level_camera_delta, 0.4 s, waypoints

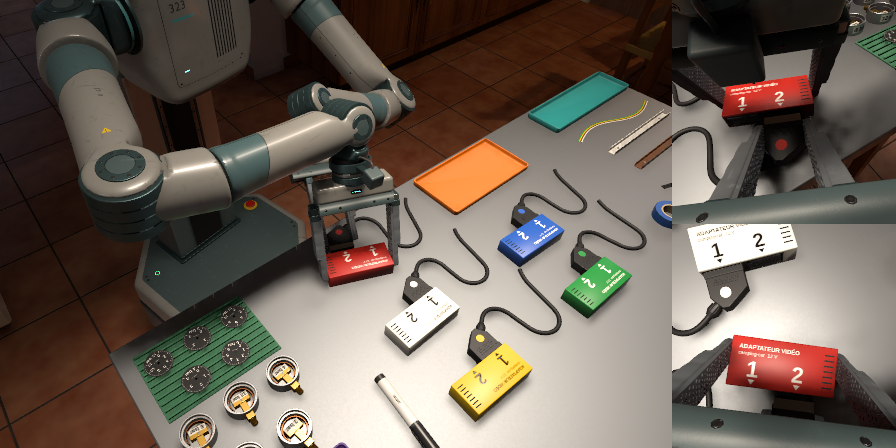R 45 707 572, 10 94 -34, -96 0 -27, 119. L 8 705 637, 21 62 -76, -96 0 -27, 46. Camera 729, 0 72 69, 100 0 0

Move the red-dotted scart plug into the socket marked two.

R500500500500500500490 L503501491500500500490
